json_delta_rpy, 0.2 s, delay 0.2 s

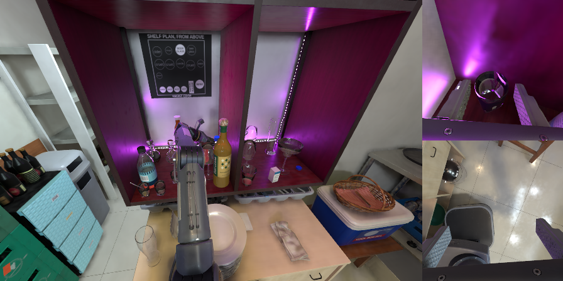R 334 -268 505, 17 -1 -99, 0 -100 1, 110. L 458 729 376, 84 -14 -52, -17 -99 0, 56. Base. Head 58 30. Camera 20 78 839, 46 73 -50, 84 -54 0

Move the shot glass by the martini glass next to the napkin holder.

{"left": {"position": {"x": 0.3, "y": -0.2, "z": 0.1}, "rotation": {"roll": -0.3, "pitch": -0.4, "yaw": -0.1}}}
